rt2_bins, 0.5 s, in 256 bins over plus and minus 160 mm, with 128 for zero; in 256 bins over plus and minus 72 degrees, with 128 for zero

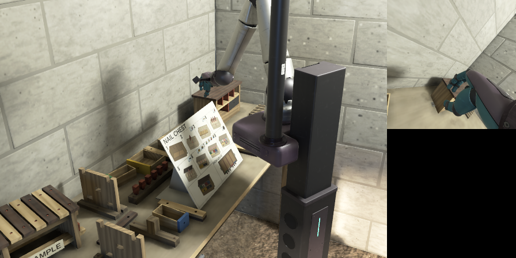R 527 19 284, 46 -10 -88, 84 -29 47, 28, tips 15 26 125, 24 68 125, 6 69 125, -10 40 66, -21 39 59. Base. Camera -926 1011 930, 76 -49 -43, -55 -83 -3

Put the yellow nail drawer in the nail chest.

0 122 236 138 133 136 106 181 128 128 128 128 128 128 128 128 128 128 128 128 128 128 128 128 128 128
